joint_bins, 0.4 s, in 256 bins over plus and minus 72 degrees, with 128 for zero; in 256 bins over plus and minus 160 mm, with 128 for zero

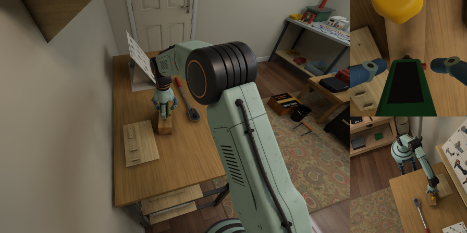R joints -9 39 77 -1 59 146, 581 94 141, 0 0 -100, -72 -69 0, 65, tips 0 -41 143, 35 20 143, -35 20 143. Torso joints 302. Base. Head -16 48. Camera 46 189 702, 64 -18 -74, -27 -96 0

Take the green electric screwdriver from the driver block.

128 128 128 128 128 128 107 128 131 124 125 125 123 132 126 123 128 128 128 128 128 128
